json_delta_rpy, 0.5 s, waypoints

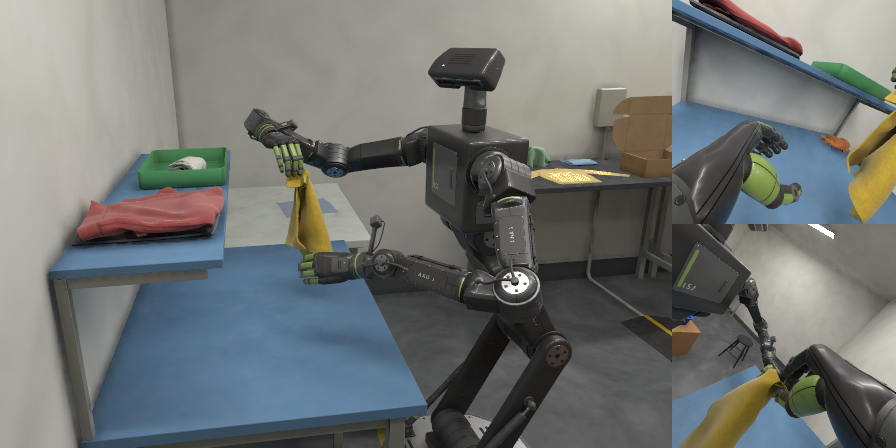R 485 -133 1198, -17 46 -87, -32 81 49, 3, tips 18 41 123, 21 60 125, 4 57 124, -13 54 122, -28 56 109. L 467 89 1011, 16 -88 -45, -98 -8 -18, 53, tips 15 -13 124, 21 -81 125, 4 -82 125, -12 -83 122, -28 -84 109. Base. Camera 719 1440 1574, -20 -93 -31, -98 22 -1

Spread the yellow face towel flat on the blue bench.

{"right": {"position": {"x": -3.6, "y": -7.8, "z": -1.8}, "rotation": {"roll": -1.1, "pitch": 0.3, "yaw": 15.2}, "grip": 0.00, "thumb": {"thumb_x": -2.0, "thumb_y": 7.7, "thumb_z": -2.9}, "index": {"index_x": 0.4, "index_y": -6.9, "index_z": -2.4}, "middle": {"middle_x": 0.1, "middle_y": -0.8, "middle_z": -0.2}, "ring": {"ring_x": 0.0, "ring_y": -0.1, "ring_z": 0.0}, "little": {"little_x": 0.1, "little_y": 0.0, "little_z": 0.0}}, "left": {"position": {"x": -2.5, "y": -19.0, "z": 3.8}, "rotation": {"roll": -7.7, "pitch": 8.7, "yaw": 4.4}, "grip": 0.54, "thumb": {"thumb_x": 0.1, "thumb_y": -0.4, "thumb_z": 0.0}, "index": {"index_x": 0.0, "index_y": 0.4, "index_z": -0.2}, "middle": {"middle_x": 0.0, "middle_y": 1.4, "middle_z": 0.0}, "ring": {"ring_x": 0.0, "ring_y": 1.7, "ring_z": 0.0}, "little": {"little_x": 0.0, "little_y": 1.0, "little_z": 0.0}}}
